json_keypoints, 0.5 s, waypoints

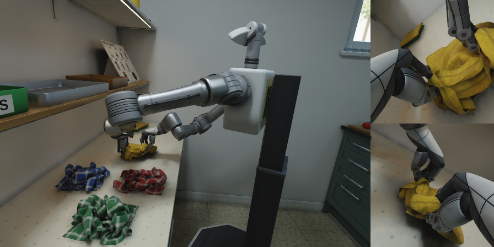R 522 170 868, 20 1 -98, 98 2 20, 4, tips 18 47 132, 21 67 136, 6 68 134, -12 61 131. L 635 228 841, 10 -12 -99, -50 85 -16, 0, tips 19 -51 132, 28 -62 137, 5 -48 131, -11 -51 131. Base. Camera -150 1016 1313, 45 -86 -26, -88 -48 7
{"right": {"points": [498.2, 169.3, 986.1, 510.2, 169.8, 866.1, 533.4, 170.2, 870.8], "thumb": [18.2, 47.3, 131.8], "index": [20.6, 66.6, 136.2], "middle": [6.2, 67.7, 134.5], "ring": [-11.6, 61.3, 131.3]}, "left": {"points": [623.0, 242.5, 959.2, 629.8, 236.2, 839.1, 639.8, 219.1, 842.2], "thumb": [18.7, -50.6, 132.2], "index": [28.3, -61.8, 137.1], "middle": [5.3, -48.4, 131.1], "ring": [-11.4, -51.1, 130.9]}, "base": [0.0, 0.0, 0.000]}

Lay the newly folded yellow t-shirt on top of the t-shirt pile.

{"right": {"points": [498.3, 169.2, 986.2, 512.1, 169.7, 866.6, 531.7, 170.0, 870.5], "thumb": [21.2, 76.1, 116.4], "index": [21.4, 40.7, 125.5], "middle": [5.9, 58.7, 130.1], "ring": [-11.5, 60.6, 131.0]}, "left": {"points": [625.0, 242.4, 954.4, 629.2, 236.4, 834.2, 639.1, 219.2, 837.0], "thumb": [22.5, -81.7, 114.4], "index": [19.9, -35.2, 124.9], "middle": [5.9, -45.9, 129.6], "ring": [-11.5, -51.5, 131.0]}}
